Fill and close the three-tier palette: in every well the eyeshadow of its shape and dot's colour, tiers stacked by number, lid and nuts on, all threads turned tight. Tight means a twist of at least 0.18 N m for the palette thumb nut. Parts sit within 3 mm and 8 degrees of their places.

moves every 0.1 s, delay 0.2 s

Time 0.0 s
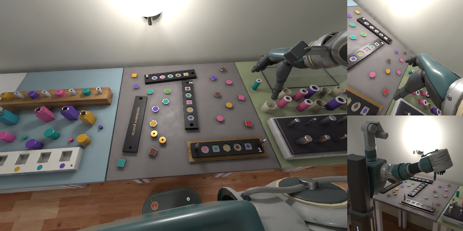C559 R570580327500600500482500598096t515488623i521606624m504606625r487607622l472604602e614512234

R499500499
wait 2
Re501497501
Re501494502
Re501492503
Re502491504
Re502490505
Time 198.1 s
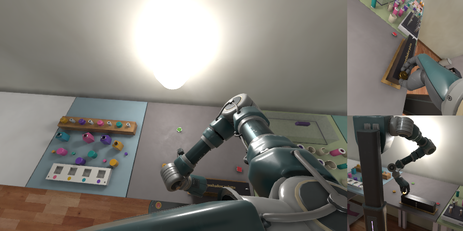C559 R525684266499600500597500475022t515528625i524566626m506564626r490540566l479539560e557598308

R500500499501550500500t502511497i499494498
R500500499500553500500i499494499m500497499r500500497l501501497
R500499498500553500500t504512497r500500497
R500499498500554500500t504513496i499493498m500496498l500500498
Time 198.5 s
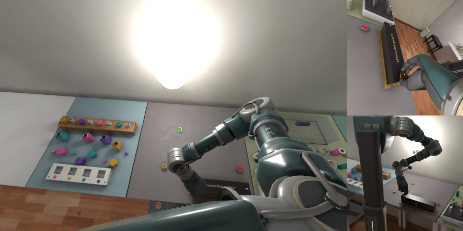C559 R524684266500600500560500420019t513529624i524564625m506563625r490540563l479539557e573597303

R500500497500554500500t504514496r500500497l500500498
R500500497500554500500l500500498e545487471
R500499497500553500500r500500497l500501498
R500499497500553500500m500497499l500501498
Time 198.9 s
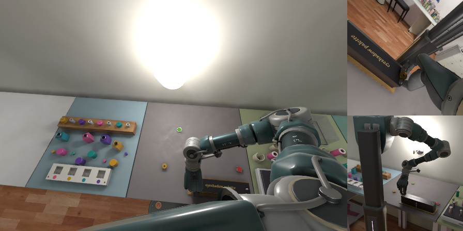C559 R524683267500600500488500401019t514529624i524563625m506562624r491540560l479540554e591593292

R500499496500552500500
R499499496500547500500t504514496r499501499
R499500496500539500500t503510498i499495499m500498499r500501499
R499500496500529500500t501503500i500498500m500499500r500501500
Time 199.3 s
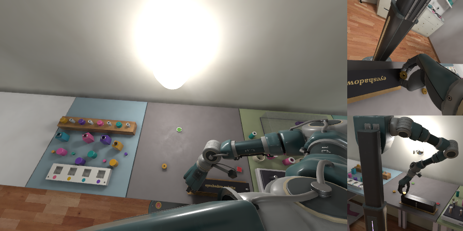C559 R524683267500600500425500433019t513529624i524564625m506563624r490540558l479541552e605588279

R498499496500520501500t500499500i500501500m500501500r500499501
R498499496500511501500t501499500i500501500m500501500
Rt502499500i500503500m500502500
Rt502499500i500503500m500503500
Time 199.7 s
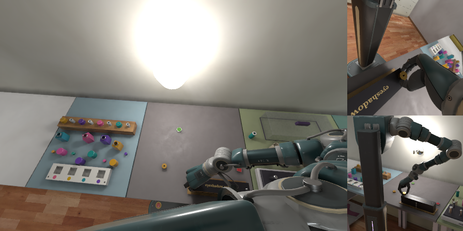C559 R524683267499600500408499460023t512526625i524564625m506564625r490540558l479541552e609586273

Rt502497500i500505500m500505500r500500502l500500502
Rt502497499i500504500m500505500l500500503
Rt502497499i500503500r500501505l500499503
Rt501499500l501498503
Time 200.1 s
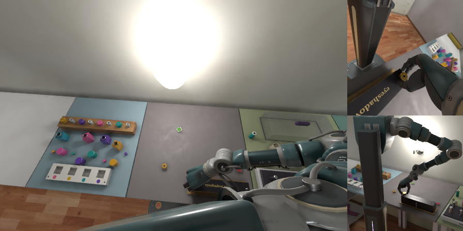C559 R524683267499600500408499460029t514523625i524568625m506568625r490539559l478541553e609586273

R499501499i500501500m500501501r500500503l501498503
R499501499501500499500t500501501r500500502
Rt500501500r500500502l500500502
hold
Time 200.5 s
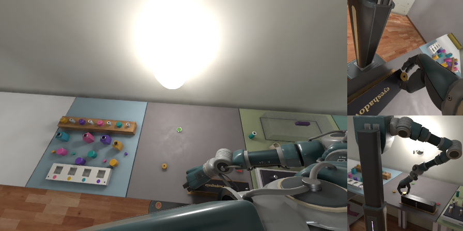C559 R524683267499600500408499460034t515522624i524570625m506571625r490540564l479538557e609587273

Rr500500502
R499499499500496500500l500500501e498497506
R499499499500488500500
R499499500500479500500
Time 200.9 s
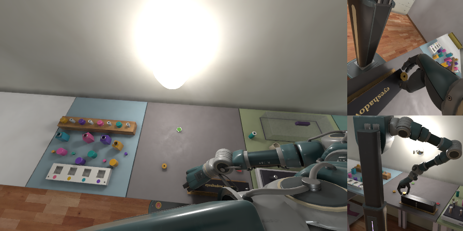C559 R524683267500600500409500458033t515523624i524571625m506571626r490540566l479539558e609587274

R500500499500470500500
R499499499500461500500
R499500499499453500500
R499500500499448500500e466511535
